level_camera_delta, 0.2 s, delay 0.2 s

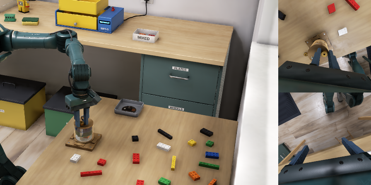R -515 781 1093, 0 100 0, 43 0 90, 110. L -176 841 1345, 0 100 0, -82 0 -57, 24. Base. Camera 946, 2 46 89, 100 -5 0

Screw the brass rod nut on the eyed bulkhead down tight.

R500500500 L496500500500586500476 B500500500
